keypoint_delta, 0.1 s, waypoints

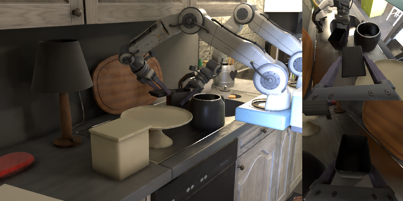R 131 445 1572, -73 64 -24, -32 0 95, 70. L 43 349 1410, 57 70 43, 61 0 -79, 69. Camera 521, 0 27 96, 100 1 0

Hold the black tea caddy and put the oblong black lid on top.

R510501498505501500502502484 L519503545499500492518500488
